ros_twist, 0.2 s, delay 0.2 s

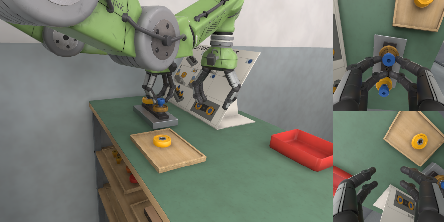R 476 -285 139, 0 0 -100, 0 100 0, 55, tips 18 -36 147, 18 35 147, -18 35 147, -18 -35 147. L 555 -65 90, 0 0 -100, -86 51 0, 29, tips 18 22 147, 18 -23 147, -18 -9 142, -18 9 142. Base. Camera -148 -426 323, 86 40 -33, 44 -90 5

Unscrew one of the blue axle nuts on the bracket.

right_twist: {linear: {x: 0.000, y: 0.000, z: 0.000}, angular: {x: 0.00, y: 0.00, z: 0.00}}
right_gripper: {position: 0.056}
right_thumb: {thumb_x: 0.000, thumb_y: 0.000, thumb_z: 0.000}
right_index: {index_x: 0.000, index_y: 0.000, index_z: 0.000}
right_middle: {middle_x: 0.000, middle_y: 0.000, middle_z: 0.000}
right_ring: {ring_x: 0.000, ring_y: 0.000, ring_z: 0.000}
left_twist: {linear: {x: 0.013, y: -0.043, z: -0.001}, angular: {x: 0.01, y: 0.01, z: -2.25}}
left_gripper: {position: 0.035}
left_thumb: {thumb_x: 0.000, thumb_y: -0.006, thumb_z: 0.001}
left_index: {index_x: 0.000, index_y: 0.000, index_z: 0.000}
left_middle: {middle_x: 0.000, middle_y: -0.013, middle_z: -0.001}
left_ring: {ring_x: 0.000, ring_y: 0.013, ring_z: -0.001}
cmd_vel: {linear: {x: 0.000, y: 0.000}, angular: {z: 0.00}}
